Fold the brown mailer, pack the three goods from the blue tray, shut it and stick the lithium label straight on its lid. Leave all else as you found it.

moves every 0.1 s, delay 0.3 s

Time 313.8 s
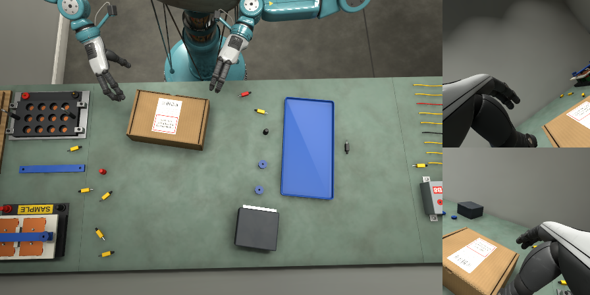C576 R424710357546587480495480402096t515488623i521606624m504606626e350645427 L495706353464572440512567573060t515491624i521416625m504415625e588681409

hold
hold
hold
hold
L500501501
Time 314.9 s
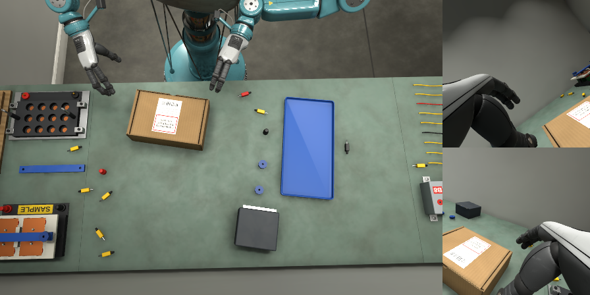C576 R419708359546587480495480402096t515488623i521606624m504606626e346641433 L495706353464572440512567573060t515491624i521416625m504415625e588681409

hold
hold
hold
hold
hold
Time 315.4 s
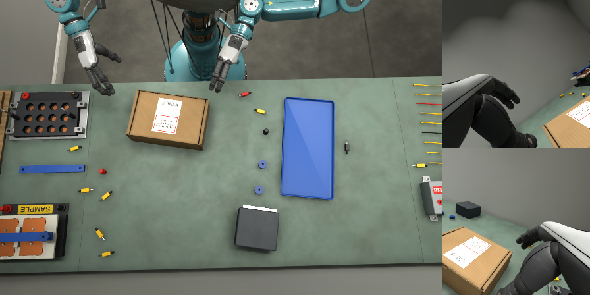C576 R420708359546587480495480402096t515488623i521606624m504606626e346641433 L495706353464572440512567573060t515491624i521416625m504415625e588681409

hold
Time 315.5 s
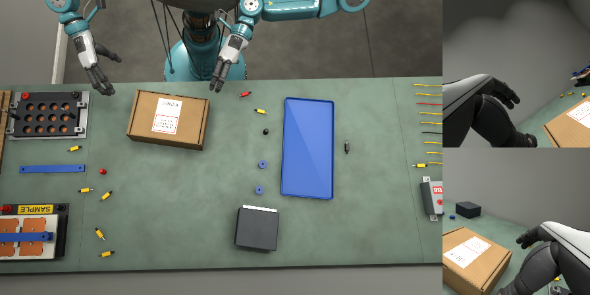C576 R420708359546587480495480402096t515488623i521606624m504606626e346641433 L495706353464572440512567573060t515491624i521416625m504415625e588681409

hold
hold
hold
hold
hold
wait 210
done
